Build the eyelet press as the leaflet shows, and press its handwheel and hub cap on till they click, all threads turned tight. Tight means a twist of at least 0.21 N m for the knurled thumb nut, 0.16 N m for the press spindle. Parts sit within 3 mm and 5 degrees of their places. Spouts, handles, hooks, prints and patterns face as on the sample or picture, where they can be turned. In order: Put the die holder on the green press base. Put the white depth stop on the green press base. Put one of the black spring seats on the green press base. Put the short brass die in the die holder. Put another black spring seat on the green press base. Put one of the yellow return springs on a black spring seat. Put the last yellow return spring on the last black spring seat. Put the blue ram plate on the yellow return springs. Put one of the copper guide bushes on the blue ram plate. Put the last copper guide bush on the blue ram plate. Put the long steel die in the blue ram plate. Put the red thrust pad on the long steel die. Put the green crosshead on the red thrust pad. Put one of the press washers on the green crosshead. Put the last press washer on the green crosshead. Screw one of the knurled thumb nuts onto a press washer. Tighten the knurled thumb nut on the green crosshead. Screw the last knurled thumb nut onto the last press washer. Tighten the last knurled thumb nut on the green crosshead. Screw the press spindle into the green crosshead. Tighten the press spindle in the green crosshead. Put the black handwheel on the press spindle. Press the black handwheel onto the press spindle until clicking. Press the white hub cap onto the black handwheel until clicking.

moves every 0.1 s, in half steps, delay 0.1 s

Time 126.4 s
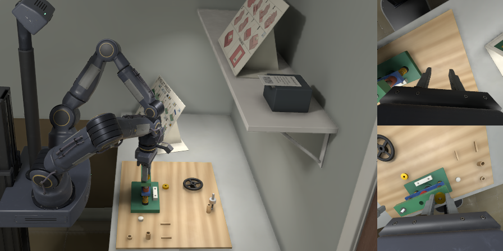C528 R483759626500600500468500405026e452671560 L484773688500600500542500591044e432661713

R498498500500610500500e487482516
R498498500500608500500
R498498499500610500500
R498498499500610500500
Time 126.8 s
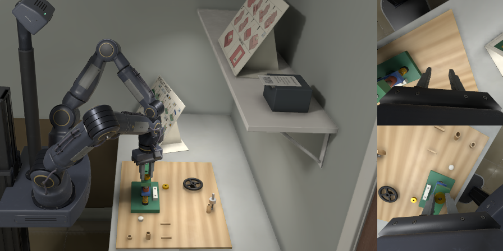C528 R483759626500600500407500464026e448665565 L484773688500600500542500591044e432661713

R498498499500608500500
R498498499500608500500
R498498499500610500500
R498498499500610500500
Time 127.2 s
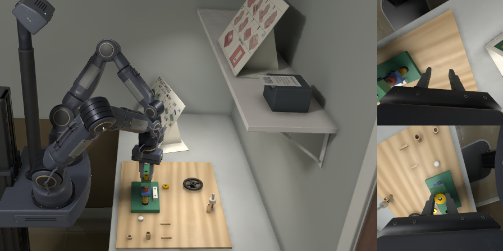C528 R483759626500600500405500530026e446662568 L484773689500600500542500591044e432661713

R498498499500608500500e492490517
R498498499500610500500
R498498499500610500500
R498498499500610500500
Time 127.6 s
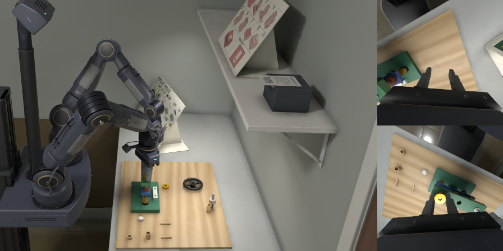C528 R483759626500600500453500589026e443660572 L484773689500600500542500591044e432661713

R498498499500608500500
R498498499500608500500
R498498499500608500500
R498498499500608500500
